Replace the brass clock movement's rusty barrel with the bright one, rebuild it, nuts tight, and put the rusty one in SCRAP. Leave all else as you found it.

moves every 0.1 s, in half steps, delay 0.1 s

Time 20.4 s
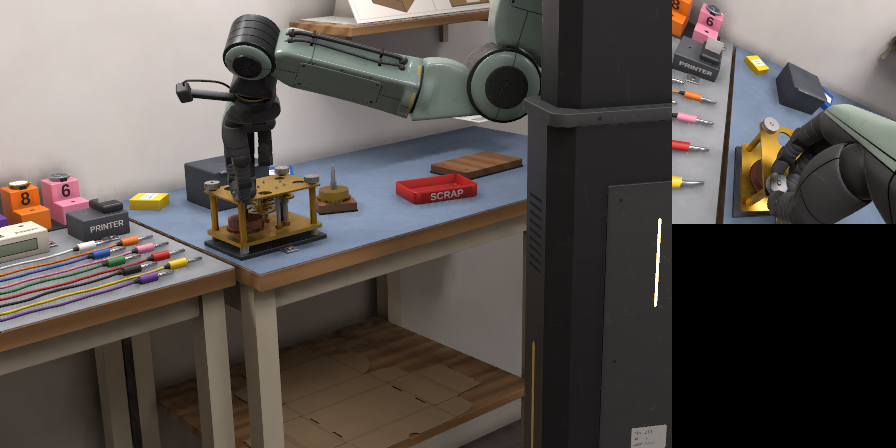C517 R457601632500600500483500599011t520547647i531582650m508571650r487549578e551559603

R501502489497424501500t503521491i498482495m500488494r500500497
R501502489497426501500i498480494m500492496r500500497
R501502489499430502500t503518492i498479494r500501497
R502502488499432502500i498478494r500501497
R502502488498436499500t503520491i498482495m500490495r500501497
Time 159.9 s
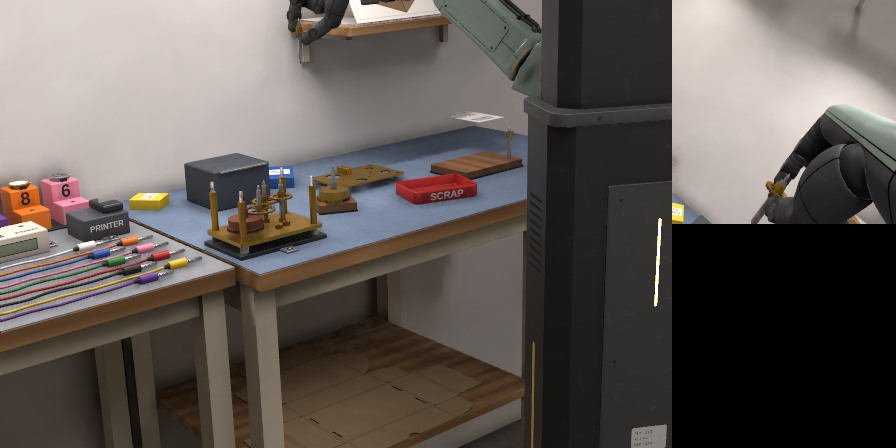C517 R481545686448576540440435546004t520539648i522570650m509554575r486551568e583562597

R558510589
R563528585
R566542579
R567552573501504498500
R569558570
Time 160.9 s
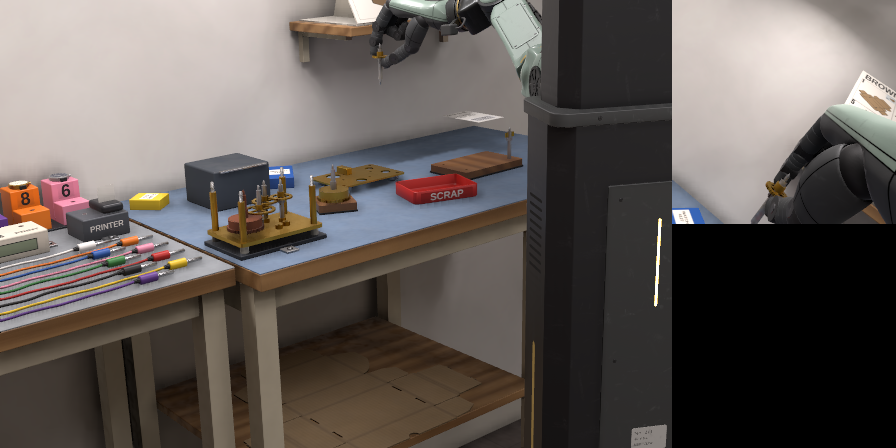C517 R517565730449575541442434548004t520539648i522570650m509554575r486551568e576562612

R567566562
R568568560
R569568561
R568568560
R565564556498502499500
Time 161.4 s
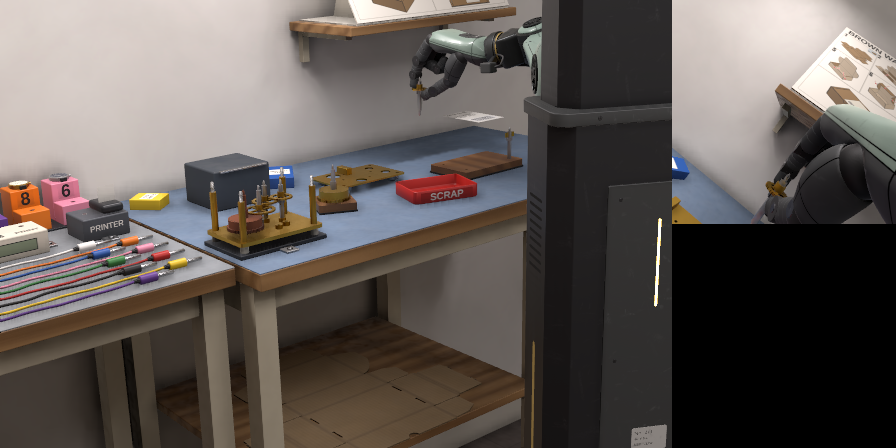C517 R536584747450575542442434548004t520539648i522570650m509554575r486551568e579560626

R559560551499504497500
R555556546
R550550541
R545544538
R536536531498502499500
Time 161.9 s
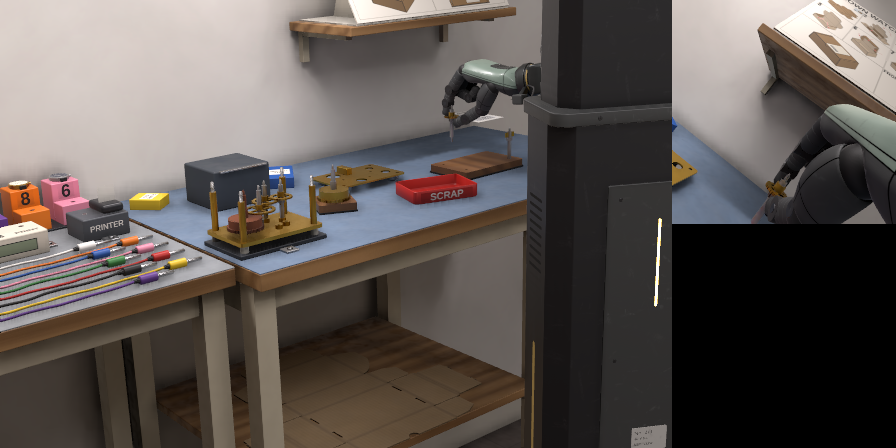C517 R553600761450575543443434549004t520539648i522570650m509554575r486551568e586553644

R528528524
R516516513
hold
Rt502512497i501488496
Rt502508498i501493498r500501499
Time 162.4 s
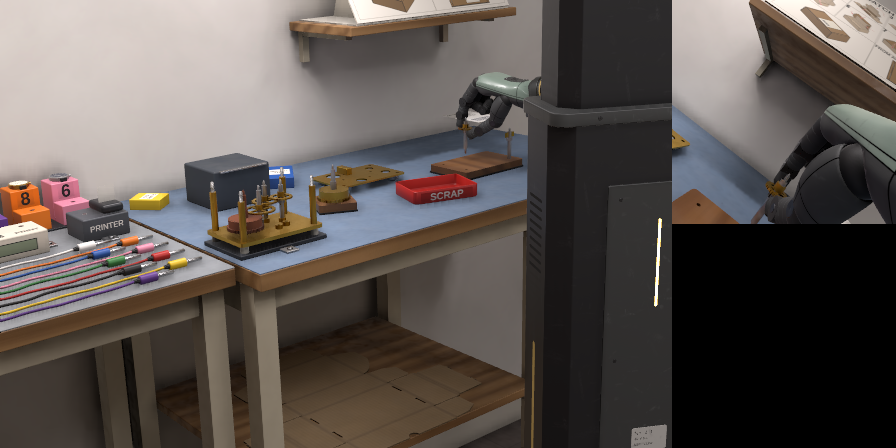C517 R559607766451576543443435550004t520539648i522570650m509554575r486551568e590548654

Rt502505499i501495499
R499506502501500498500m500500501r500500501
R499514502502500496500t501506499i501494498
R499514502
R499510502
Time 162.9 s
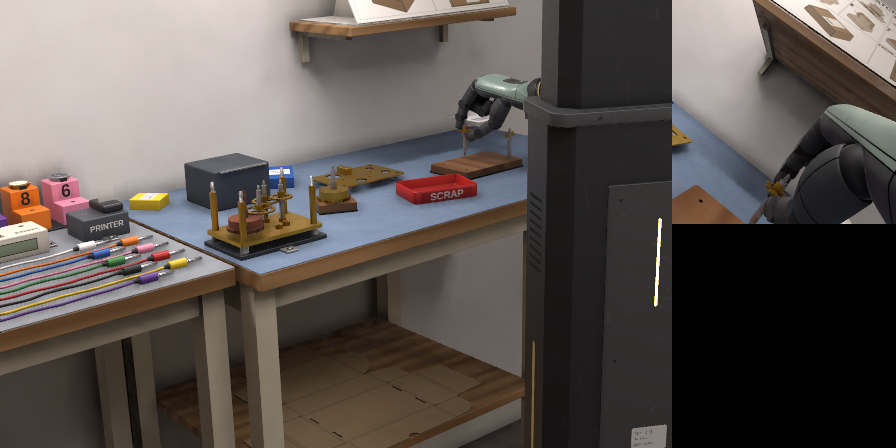C517 R559608766452576543442435550005t521538649i522571650m509554576r486552568e590547655

R500510500
R500510500
R501508498t500506498i501493498
R499508497t500507498i501490497
Rt500508497i501488496r500500499
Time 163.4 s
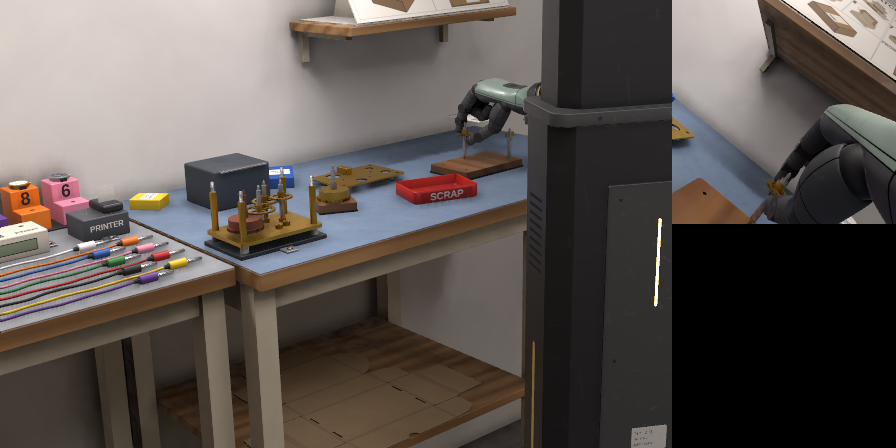C517 R559610767452576544442435549004t521540648i521572650m509554576r486552568e590546657

R498506499t500509498i502486496
Rt501511497i503484495
R498498499
R499488497m500500499
R501488498t501511497i502486496
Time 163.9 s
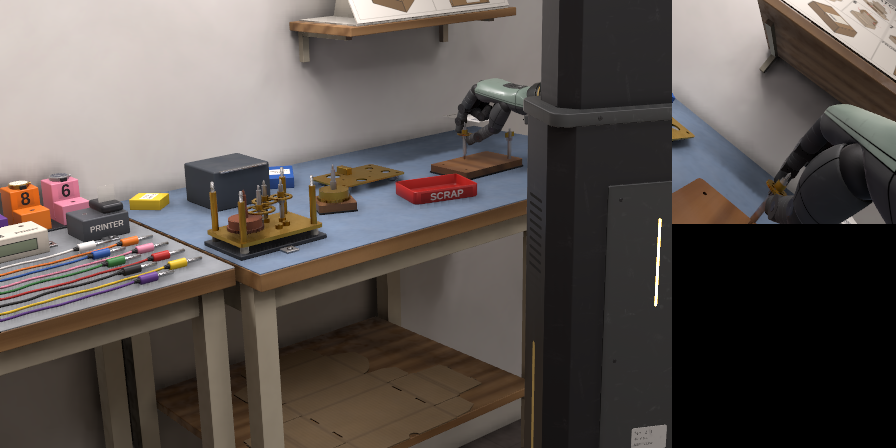C517 R559610767452576544442435549003t520540648i522571650m509554576r486552567e590546656

R500494500t501507498i501491497
Rt501504499i500494498
Rm500500501
Rt501506498r500500501
R502502501
